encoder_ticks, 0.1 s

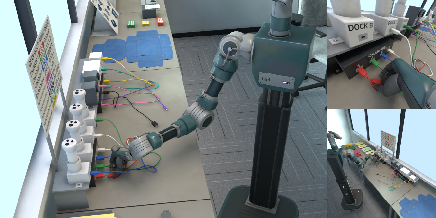R joints 12 18 21 78 -30 -82 112, 458 -548 17, 35 -26 -90, -59 -81 0, 12, tips 15 27 125, 15 64 125, 6 43 74, -10 40 66, -22 39 59. Torso joints 733. Base. Camera 1439 215 1168, -73 -38 -57, -43 90 -5
2185,2250,2282,2938,1705,1110,3327,12,15,27,125,15,64,125,6,43,74,-10,40,66,-22,39,59,733,0,0,2048

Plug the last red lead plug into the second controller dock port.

2186,2251,2281,2928,1701,1113,3331,0,15,34,124,15,64,125,6,43,74,-10,40,65,-21,39,59,733,0,0,2048
